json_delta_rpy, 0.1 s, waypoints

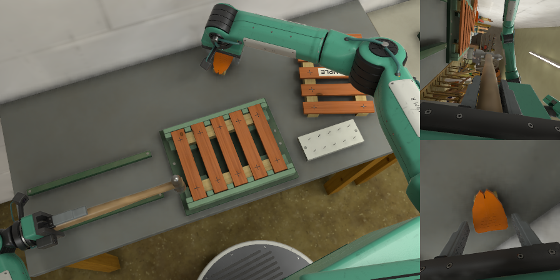R 746 -194 34, 12 -12 -98, 71 70 0, 72. L 464 315 144, -13 -99 5, 0 5 100, 32. Base. Camera 198 132 1060, 30 -16 -94, -45 -89 0

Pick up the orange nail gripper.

{"right": {"position": {"x": 0.2, "y": 0.6, "z": 0.3}, "rotation": {"roll": 0.1, "pitch": 0.0, "yaw": -0.3}, "grip": 0.30}, "left": {"position": {"x": 0.3, "y": -0.5, "z": 1.2}, "rotation": {"roll": -1.5, "pitch": 0.2, "yaw": 0.0}, "grip": 0.00}, "base": {"forward": 0.2, "left": 0.3, "turn_left": 0.0}}
